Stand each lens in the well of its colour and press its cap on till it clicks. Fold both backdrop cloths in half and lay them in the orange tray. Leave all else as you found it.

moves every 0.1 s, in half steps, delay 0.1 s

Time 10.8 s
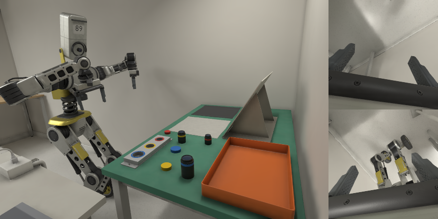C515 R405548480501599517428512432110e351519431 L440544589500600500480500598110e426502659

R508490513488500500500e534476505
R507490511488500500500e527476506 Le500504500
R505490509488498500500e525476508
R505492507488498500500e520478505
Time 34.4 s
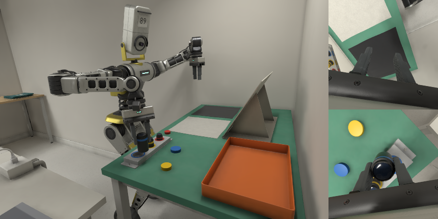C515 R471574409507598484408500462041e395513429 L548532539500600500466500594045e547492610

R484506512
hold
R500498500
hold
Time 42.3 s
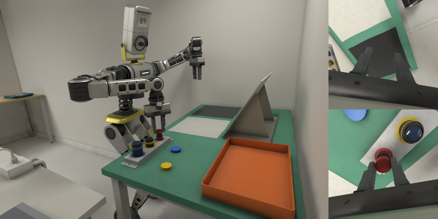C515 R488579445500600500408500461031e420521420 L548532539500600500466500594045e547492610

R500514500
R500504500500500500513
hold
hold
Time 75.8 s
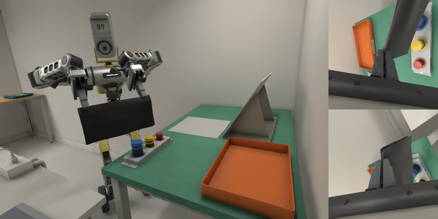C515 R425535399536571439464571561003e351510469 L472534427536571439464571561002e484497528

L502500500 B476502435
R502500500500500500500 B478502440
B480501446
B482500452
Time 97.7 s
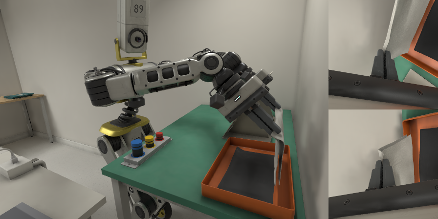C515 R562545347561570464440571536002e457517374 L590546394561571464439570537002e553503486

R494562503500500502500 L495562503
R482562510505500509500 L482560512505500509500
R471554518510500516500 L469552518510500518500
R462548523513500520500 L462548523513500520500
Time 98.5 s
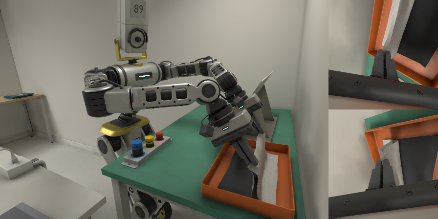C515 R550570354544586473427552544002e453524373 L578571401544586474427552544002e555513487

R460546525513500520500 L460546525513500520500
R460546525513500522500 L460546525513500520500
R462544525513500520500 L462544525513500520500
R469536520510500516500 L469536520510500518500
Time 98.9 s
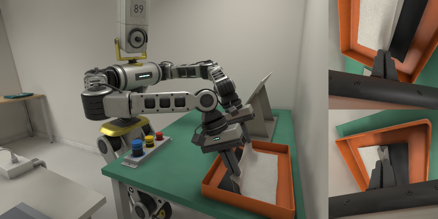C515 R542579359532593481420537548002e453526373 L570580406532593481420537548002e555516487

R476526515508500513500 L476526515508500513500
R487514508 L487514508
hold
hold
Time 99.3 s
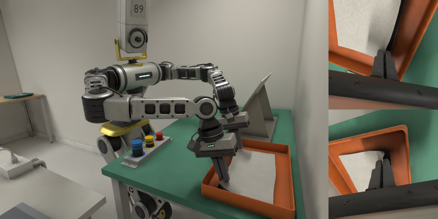C515 R537585362523596487417526549002e452527373 L565586409522597487417526550002e555520487

R500500500 L500500500
R500500500500500500516 L500500500500500500516
hold
R500498500 L500498500
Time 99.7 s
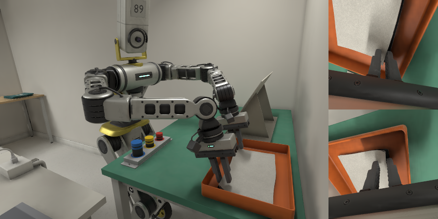C515 R537585362523596487417526549018e452527373 L565586409522597487417526550018e555520487

L500496500
R500494500 L500492500
R500480500500500502500 L500480500
R498462502502500502507 L498464502502500502508
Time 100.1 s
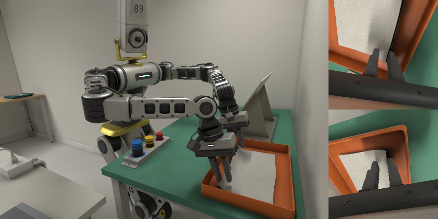C515 R537583362522597487417526550018e452526373 L565583409523597487417526550018e555518488

R489440509502500502500 L489442509501500504500
R477424517503500506535 L477424517503500506538
R464418529507500509500 L462420529507498509500
R450422539509500511534 L450422539507500511533e511452524
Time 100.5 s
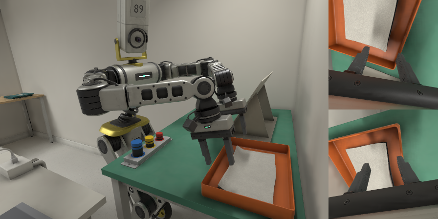C515 R532568366518598490416521550061e450520372 L560568413518598490416521550061e557510490

R441428544507500511500 L443426545507500511500
R439430548507500511512 L439430548507500511513
R439432548508500513500 L437432548508500513500
R439432548508500513507 L439432548510500514506
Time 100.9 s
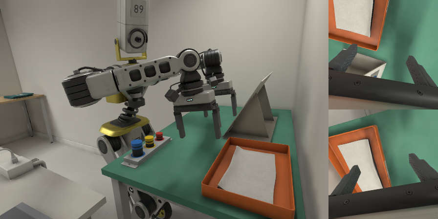C515 R520554375511599494415513551100e444515370 L548554422511599493415512551101e559503495

R441436546508500513500 L443436545509500511500
R448442543509500511503e478454501 L446442541507500511503
R461456531505500509500e479450503 L459456531507500509500
R473472520503500506500e485464504 L475472521505500507500
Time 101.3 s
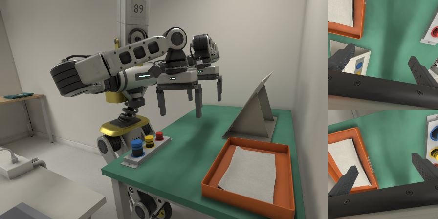C515 R507539385502600499414503551110e438504370 L535540432502600499414502552110e559495499

R486488510e494480503 L489488509
Re498496500 L496496501
hold
hold
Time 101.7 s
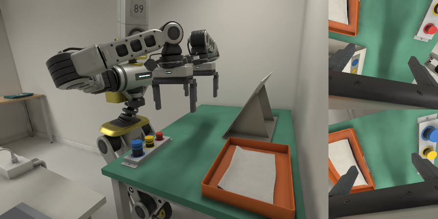C515 R505538386500600500414501551110e437502370 L533538433500600500414500552110e559494499

hold
hold
hold
hold
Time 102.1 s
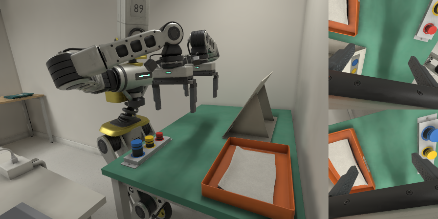C515 R505538386500600500414500551110e437502370 L533538433500600500414500552110e559494499

hold
hold
hold
hold
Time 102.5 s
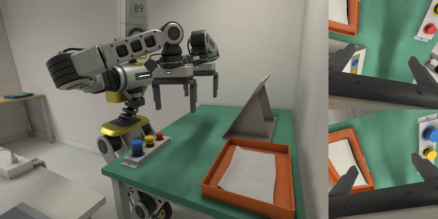C515 R505538386500600500414500551110e437502370 L533538433500600500414500552110e559494499

done
